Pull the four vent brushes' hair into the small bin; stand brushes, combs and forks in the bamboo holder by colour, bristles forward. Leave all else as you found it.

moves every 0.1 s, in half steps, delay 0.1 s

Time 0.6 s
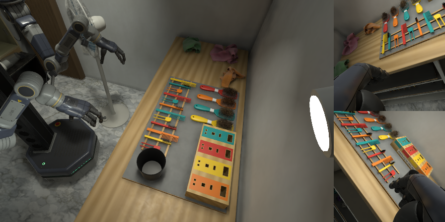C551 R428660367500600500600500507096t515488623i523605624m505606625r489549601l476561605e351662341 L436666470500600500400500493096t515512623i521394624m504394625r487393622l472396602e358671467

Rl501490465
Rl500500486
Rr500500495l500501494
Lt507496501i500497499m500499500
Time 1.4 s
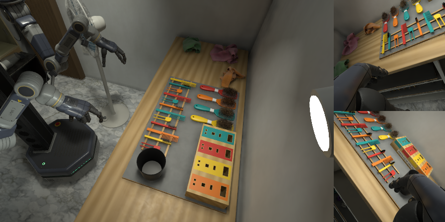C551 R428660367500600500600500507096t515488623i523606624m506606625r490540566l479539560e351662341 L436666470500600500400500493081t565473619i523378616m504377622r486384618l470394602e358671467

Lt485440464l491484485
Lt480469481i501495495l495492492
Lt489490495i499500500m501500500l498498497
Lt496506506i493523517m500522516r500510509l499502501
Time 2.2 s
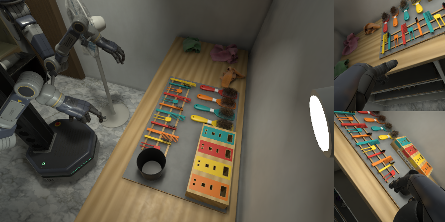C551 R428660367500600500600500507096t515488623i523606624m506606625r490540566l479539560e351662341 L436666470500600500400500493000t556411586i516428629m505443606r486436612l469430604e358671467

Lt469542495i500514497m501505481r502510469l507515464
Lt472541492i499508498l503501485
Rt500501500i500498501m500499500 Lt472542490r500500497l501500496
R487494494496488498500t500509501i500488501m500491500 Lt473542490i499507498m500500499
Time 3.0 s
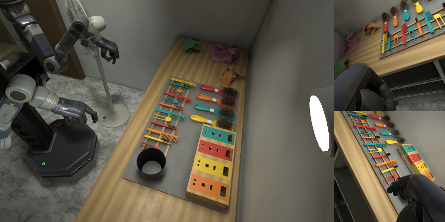C551 R423658361504600493595498530075t515502625i524590626m506593625r490540566l479539560e344662339 L436666470500600500400500493000t525454580i517449625m506456574r490460566l478462560e358671467

R463488469487456494500t500512500i500489500m500488500 Lt498502500
R462488470488456496500t500505500i500495500m500495500 Li499500500
R462486470488458496500t500504500i500496500m500495500 Lt499500500
R472490478491468496500t500503500m500496500e481490489 Lt499500500
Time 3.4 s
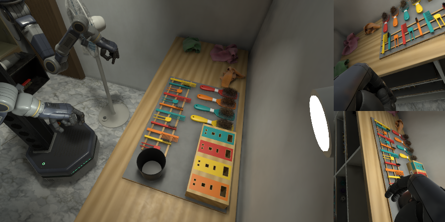C551 R415656354512598487580499560053t515513624i524579625m506581625r490540566l479539560e338661336 L436666470500600500400500493000t523456580i517451625m506456574r490460566l478462560e358671467

Re490492492
Rt500508499i500496499m500496499r500500499l500500499 Lt499500500i500501500
Rt500500499i500499500m500499500r500501500l501500500
Rt500499500i500501500m500501500
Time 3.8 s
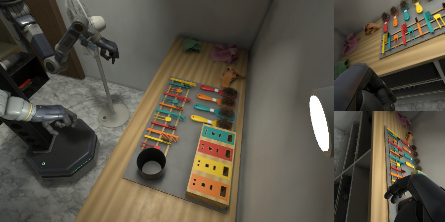C551 R413655352514598485573500568043t515518624i524575625m506576625r490540566l478539559e337660335 L436666470500600500400500493000t522456580i517452625m506456574r490460566l478462560e358670467

hold
R497498502
R495498503
Rt500501500
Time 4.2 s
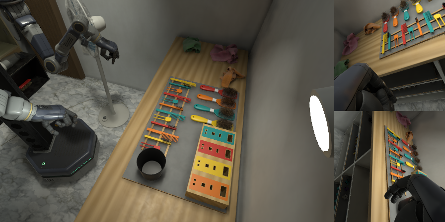C551 R413655352514598485574500568047t515516624i524577625m506578625r490541566l479539560e337660335 L436666470500600500400500493000t521456580i517452624m506456574r490460566l478462560e358670467

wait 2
L498498501
L501496494501504497500
L510490479501512494500
L521482455502524489500e511494502
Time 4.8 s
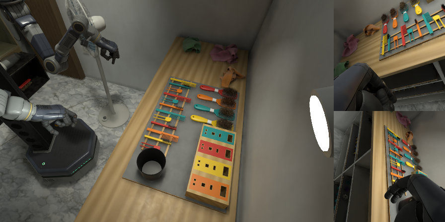C551 R413655352514598485574500568046t515516624i524577625m506578625r490541566l479539560e337660335 L437665468502600501400502498000t521456580i517452624m506456574r490460566l478462560e358670467

L531472433505534482500e515494505
L534466412507542477500e518490505
L533460389507552474500e520488506
L529460370508558471500e523484507
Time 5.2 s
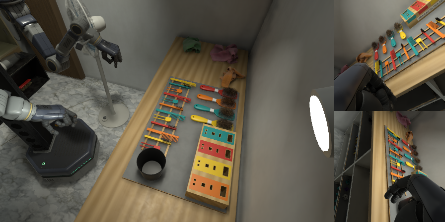C551 R413655352514598485574500568046t515516624i524577625m506578625r490541566l479539560e337660335 L446658448518598503406516530000t521456580i517452624m506456574r490460566l478462560e362668468

L520460357508562469500e524482508
L507466348507566467500e528482511
L496474346506566468500e529482512
L486486352505562471500e530478514
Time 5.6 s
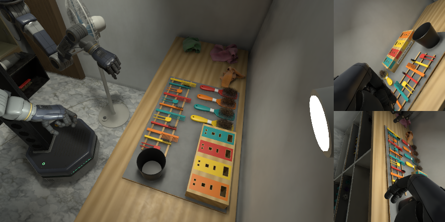C551 R413655352514598485574500568046t515516624i524577625m506578625r490541566l479539560e337660335 L449650414540591495437531571000t521456580i517452624m506456574r490460566l478462560e368664470

L478498362505558471500e530476517
L475510379504552473500e530476517
L479520400502544477500e530476517
L484530420502538480500e528476518
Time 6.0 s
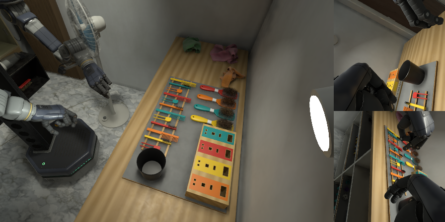C551 R413655352514598485574500568046t515516624i524577625m506578625r490541566l479539560e337660335 L446652386553583481476536590000t521456580i517452624m506456574r490460566l478462560e375658473

L493536440502530485500e525474517
L499536458501522487500e522476517
L507534474501516487500e519478514
L513530487500512488500e518480513
